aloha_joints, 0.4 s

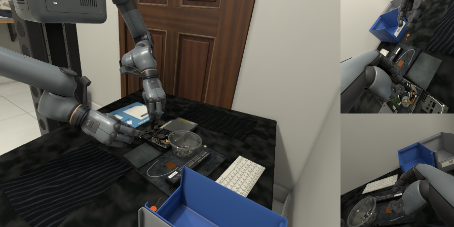R joints 28 62 -70 110 143 27 -8, 514 -104 643, 30 81 -50, 94 -34 1, 8, tips 17 29 123, 25 64 125, 6 44 75, -13 40 67. L joints 6 34 -53 113 1 -58 36, 449 54 615, 3 4 -100, -88 47 -1, 8, tips 16 -34 123, 24 -57 124, 6 -59 124, -14 -43 56. Torso joints 527. Base. Camera 883 -468 960, -50 74 -44, 81 59 7
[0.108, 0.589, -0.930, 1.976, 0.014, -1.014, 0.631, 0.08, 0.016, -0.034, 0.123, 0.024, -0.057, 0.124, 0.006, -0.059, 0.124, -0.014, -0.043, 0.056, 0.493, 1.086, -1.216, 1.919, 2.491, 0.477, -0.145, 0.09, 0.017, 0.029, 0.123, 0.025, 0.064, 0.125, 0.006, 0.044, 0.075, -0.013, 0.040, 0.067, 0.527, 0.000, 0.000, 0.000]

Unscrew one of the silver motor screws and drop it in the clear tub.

[0.081, 0.196, -0.925, 1.720, -0.489, -1.550, 1.370, 0.00, 0.022, -0.069, 0.106, 0.022, -0.038, 0.114, 0.006, -0.040, 0.114, -0.013, -0.042, 0.057, 0.496, 1.083, -1.218, 1.915, 2.494, 0.477, -0.147, 0.09, 0.017, 0.029, 0.123, 0.025, 0.063, 0.125, 0.006, 0.044, 0.074, -0.013, 0.040, 0.067, 0.527, 0.000, 0.000, 0.000]
